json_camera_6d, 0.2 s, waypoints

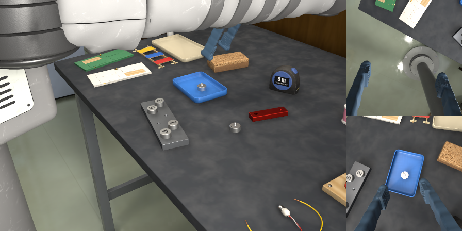R 108 -168 960, -30 63 72, 63 -43 65, 60. L -325 -320 912, 6 86 51, 75 30 -59, 124. Camera 1288, -6 -86 -51
{"right": {"position": [0.108, -0.168, 0.960], "rotation": [-0.713, -0.649, 0.265, 0.632, -0.430, 0.645], "gripper": 0.060}, "left": {"position": [-0.325, -0.320, 0.912], "rotation": [0.656, -0.420, 0.628, 0.753, 0.301, -0.586], "gripper": 0.124}}

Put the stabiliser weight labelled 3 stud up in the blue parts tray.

{"done": true}
